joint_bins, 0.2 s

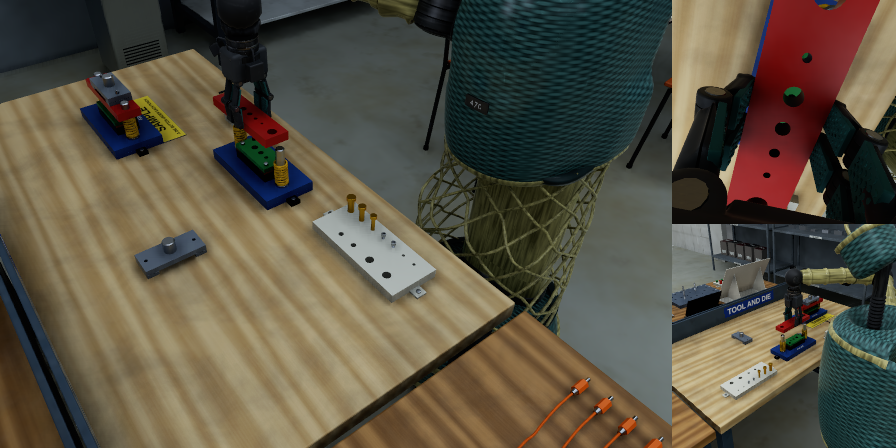R joints 107 67 84 125 -80 -94 150, 586 -304 984, 1 -1 -100, -100 5 -1, 56. Torso joints 561. Base. Camera 1162 624 1632, -50 -56 -67, -75 66 1

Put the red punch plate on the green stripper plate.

122 129 131 134 125 129 137 104 129 128 128 128
